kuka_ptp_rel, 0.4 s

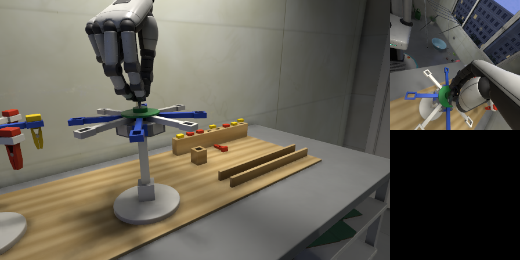R joints -26 45 47 -17 133 -163, 562 353 271, -1 -3 -100, -81 59 -1, 18, tips 21 46 176, 34 85 178, 9 86 177, -14 61 79, -31 59 72. Torso joints 461. Base. Camera 64 407 329, 91 -31 -29, -33 -94 -2

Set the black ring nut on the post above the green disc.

PTP_REL {A1 -0.07, A2 0.13, A3 0.41, A4 0.24, A5 -0.58, A6 0.27}
GRIP(3.6)
